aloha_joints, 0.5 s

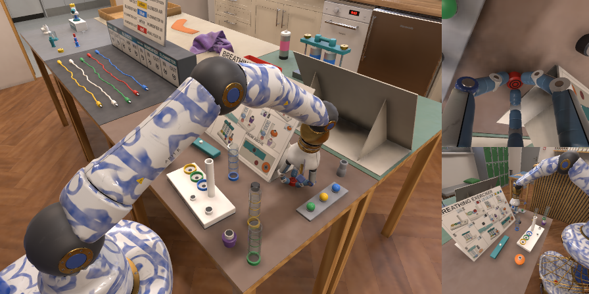R joints 17 55 -4 71 19 56 -109, 622 -142 19, 6 20 -98, 18 96 21, 22, tips 0 -19 146, 16 9 145, -17 10 145. Torso joints 503. Base. Camera -23 -377 658, 62 49 -61, 59 -80 -3
[0.299, 0.960, -0.067, 1.245, 0.324, 0.970, -1.907, 0.15, 0.000, -0.019, 0.146, 0.016, 0.009, 0.145, -0.017, 0.010, 0.145, 0.503, 0.000, 0.000, 0.000]

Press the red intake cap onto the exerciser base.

[0.309, 0.960, -0.067, 1.246, 0.322, 0.971, -1.915, 0.19, 0.000, -0.022, 0.146, 0.018, 0.011, 0.146, -0.019, 0.011, 0.145, 0.503, 0.000, 0.000, 0.000]
